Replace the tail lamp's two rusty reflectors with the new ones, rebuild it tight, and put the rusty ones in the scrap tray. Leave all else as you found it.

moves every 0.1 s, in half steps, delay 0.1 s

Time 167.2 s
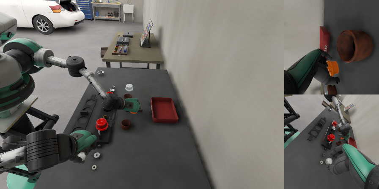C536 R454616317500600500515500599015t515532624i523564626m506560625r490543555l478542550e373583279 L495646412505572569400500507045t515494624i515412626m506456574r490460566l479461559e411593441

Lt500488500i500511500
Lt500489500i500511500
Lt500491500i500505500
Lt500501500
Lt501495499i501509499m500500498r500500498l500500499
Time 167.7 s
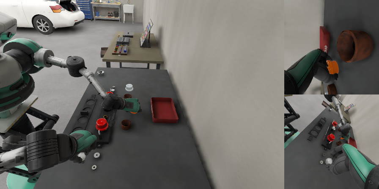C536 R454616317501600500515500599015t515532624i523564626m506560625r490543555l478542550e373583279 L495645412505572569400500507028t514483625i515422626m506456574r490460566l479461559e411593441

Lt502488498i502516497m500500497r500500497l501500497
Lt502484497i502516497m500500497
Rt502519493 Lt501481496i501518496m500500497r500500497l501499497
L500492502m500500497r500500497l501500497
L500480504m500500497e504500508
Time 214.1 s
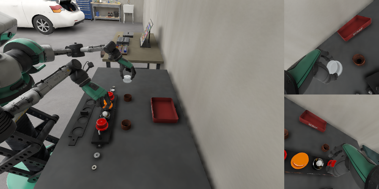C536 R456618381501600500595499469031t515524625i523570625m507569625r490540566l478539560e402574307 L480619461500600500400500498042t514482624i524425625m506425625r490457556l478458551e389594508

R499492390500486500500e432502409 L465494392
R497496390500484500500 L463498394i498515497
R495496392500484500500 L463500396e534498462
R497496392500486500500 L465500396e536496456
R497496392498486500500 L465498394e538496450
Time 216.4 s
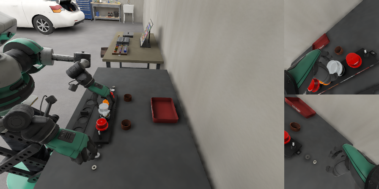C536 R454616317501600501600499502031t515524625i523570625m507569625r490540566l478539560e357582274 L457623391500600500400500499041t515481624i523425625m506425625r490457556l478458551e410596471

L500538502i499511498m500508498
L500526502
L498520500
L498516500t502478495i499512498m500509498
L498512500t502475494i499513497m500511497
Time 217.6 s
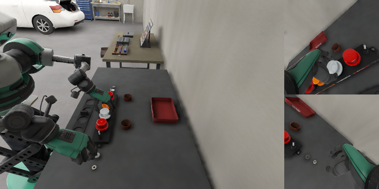C536 R454616317501600501600499502031t515524625i523570625m507569625r490540566l478539560e357582274 L457632391500600500400500499043t514483624i523424625m507424626r490457556l478458551e409600472

Lt500501500i500498500m500498500
Lt500501500i500498500m500497500
Lt500502500i500497500m500497500
Lt500505500i500495500m500496500r500501504l500501503
Lt501503500i500497500
Lr500502507l501502506
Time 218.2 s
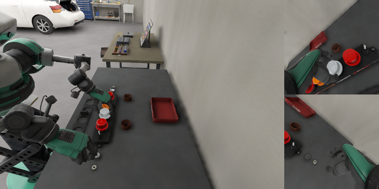C536 R454616317501600501600499502031t515524625i523570625m507569625r490540566l478539560e357582274 L457632391500600500400500499053t514487624i523419625m507420625r490458558l478459552e409600472

hold
L500490500r500499503l500500503
L500470500r500500502l500500502
L500448510r500500502l500500502e506472504
L499430524r500501502e503464516
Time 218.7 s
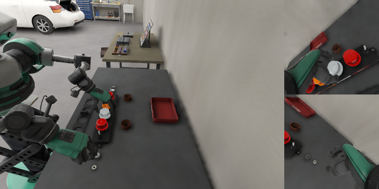C536 R454616317501600501600499502031t515524625i523570625m507569625r490540566l478539560e357582274 L457628391500600500400500499054t515488624i523419625m507419625r490459564l478460558e410597472

L500438540
L500464552
L498490544
L499498524
hold
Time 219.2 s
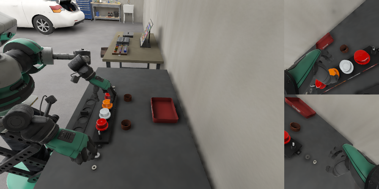C536 R454616317501600501600499502031t515524625i523570625m507569625r490540566l478539560e357582274 L457618401500600500400500499054t515488624i523419625m507418625r490459566l478461559e408594480

hold
hold
L500500500
Lt500503501i500496501m499505498
Lt500510501i497488501m498518489
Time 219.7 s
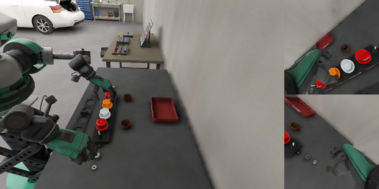C536 R454616317501600501600499502031t515524625i523570625m507569625r490540566l478539560e357582273 L457618401500600500400500499055t515488625i523418626m506419625r490459566l478461559e408594480

Lt500518500i494481500m499532471
Lt500520498i493481497m500531458
Lt500515498m502517464
Li497495498m501506479
Lm500501491
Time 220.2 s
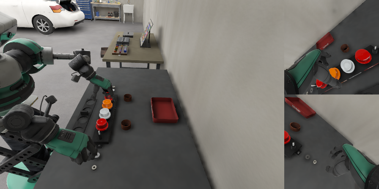C536 R454616317501600501600499502031t515524625i523570625m507569625r490540566l478539560e357582274 L457618401500600500400500499070t515512623i516398625m506455578r490459566l478461559e408594480

Lm500501496
L496500500t500498501i500504501
L482500499t500492501i500510501
L462500500t500487501i500512501
L436502499t500486501i500510500
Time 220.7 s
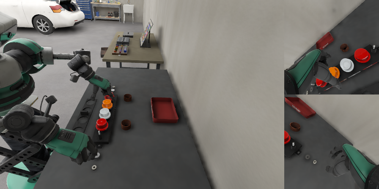C536 R454616317501600501600499502031t515524625i523570625m507569625r490540566l478539560e357582274 L453619401500600500400500499060t515506624i515405626m506456574r490459566l478461559e408595480

L416504500i500510500e493504512
L404506500t500496499i500511500e495490514
L404512500t500498498i500504500e497468516
L414532498t500493499i500504500e497470514
L430548499t500498500i500504500e498492508
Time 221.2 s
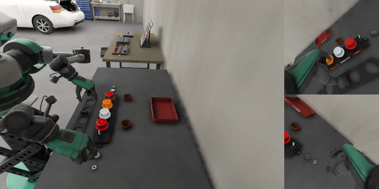C536 R454616317501600501600499502031t515524625i523570625m507569625r490540566l478539560e357582274 L432622401501600500400501499042t515494624i515416626m506456574r490459566l478461559e406592484

L456554500t501489500i501514499m500500498r500500498l500500499
R500500500 L480548501t500497500i500501500m501500500r500500501l500500501
L496528500t500492499i500504499m500500499r500501500l501500500
Lt499501500i499493500m500500501r500500501l501500501
hold
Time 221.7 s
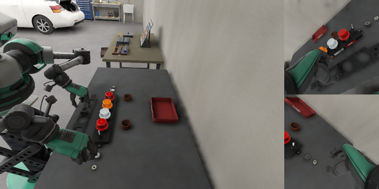C536 R454616317501600501600499502031t515524625i523570625m507569625r490540566l478539560e357582274 L426632401500600500400500499030t515485624i515423625m506456573r490460566l479461559e406595485

hold
Lt500501500
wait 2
L500518502
L500538504
L500550504
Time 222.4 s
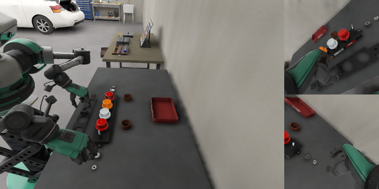C536 R454616317501600501600499502031t515524625i523570625m507569625r490540566l478539560e357582273 L426634401500600500400500499035t515488624i515419625m506456574r490460566l479461560e405597485

L500546502t500497500i500503500
L500532500t500491500i500508500
L500518500t500488500i500512500
Lt500499500i500502500
L500500500t501495499i501505499m500500499r500500499l500500499
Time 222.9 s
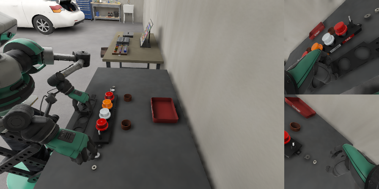C536 R454616317501600501600499502031t515524625i523570625m507569625r490540566l478539560e357582273 L426642401500600500400500499023t515480625i515427625m506456574r490460566l479461560e404600486

L500486502t501491498i501509498m500500497r500500497l500500497
L500468500t501485497i501515497e504480498
L500444500m500500497r500500497e506470496
L500428500m500500497r500500497l501500498e508466494
L508420500t501486497m500500497l501499498e508464494
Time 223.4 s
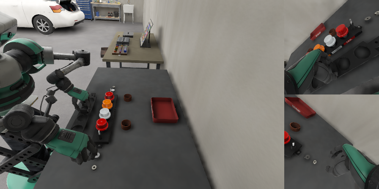C536 R454616317501600501600499502031t515524625i523570625m507569625r490540566l478539560e357582274 L426635401500600500400500499021t515479624i515429625m506456571r490460562l479461557e405595486

L520420501m500500497r500500497l500499498e508450494
L546436500m500500497r500500497l500500498e504444498
L568460499e502458500
L582480500i502513497m500500497r499499497l500500498
L586494500
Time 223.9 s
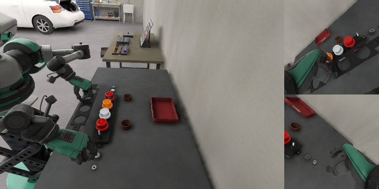C536 R454616317501600501600499502031t515524625i523570625m507569625r490540566l478539560e357582273 L436620401500600500400500499021t515478624i514428625m506456566r491460559l479460554e407585485

L584498502
L576500502t500487497m500499498r500499499l500499499
L560500501
L544500500500498498500
L524500499r500498499l500499499
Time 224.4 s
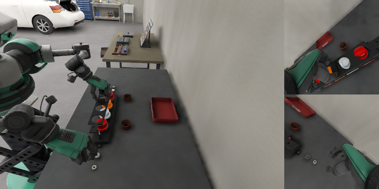C536 R454616317501600501600499502031t515524625i523570625m507569625r490540566l478539560e357582273 L455619401499600500400499499021t515478624i515428625m506455563r490458556l478459552e408586482

hold
hold
hold
hold
hold
